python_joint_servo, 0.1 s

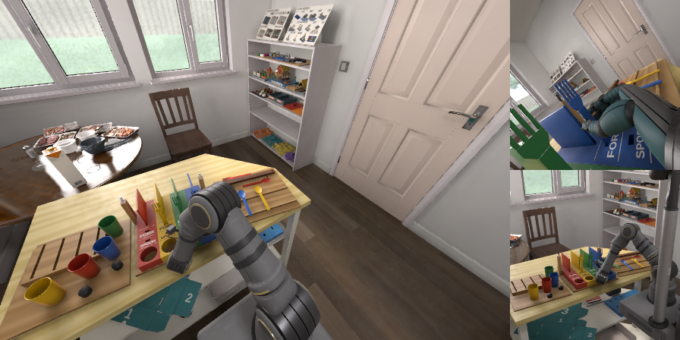R joints -9 46 21 117 63 -97 61, 532 40 95, 99 -11 -5, -11 -99 9, 9, tips 13 28 105, 19 51 107, 3 50 106. Torso joints 477. Base. Head -33 39. Camera 11 112 660, 65 -43 -63, -55 -83 0
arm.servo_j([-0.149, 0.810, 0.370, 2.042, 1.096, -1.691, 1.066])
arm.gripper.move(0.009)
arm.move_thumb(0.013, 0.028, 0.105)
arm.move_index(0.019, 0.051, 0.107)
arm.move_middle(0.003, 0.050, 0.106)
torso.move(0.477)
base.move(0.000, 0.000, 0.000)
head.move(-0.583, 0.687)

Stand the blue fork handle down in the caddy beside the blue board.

arm.gripper.move(0.010)
arm.move_thumb(0.011, 0.022, 0.105)
arm.move_index(0.019, 0.055, 0.108)
arm.move_middle(0.003, 0.054, 0.106)
